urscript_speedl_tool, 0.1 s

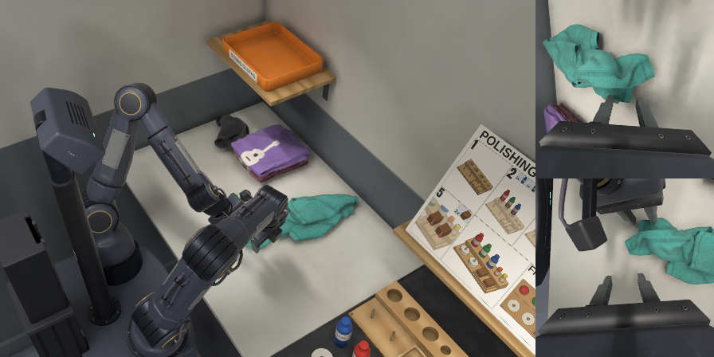R 22 1292 1011, -7 98 20, 67 -11 74, 46. L -29 1367 1137, 52 82 25, -66 57 -49, 40. Base. Camera 1404, 2 72 70, 100 -3 0

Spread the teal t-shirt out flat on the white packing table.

speedl(in_tool([0.000, 0.000, 0.000, 0.00, 0.00, 0.00]), a=5) # right
rq_move(149) # right
speedl(in_tool([-0.003, -0.003, 0.034, 0.00, 0.00, 0.00]), a=5) # left
rq_move(162) # left
set_base([0.000, 0.000, 0.00])
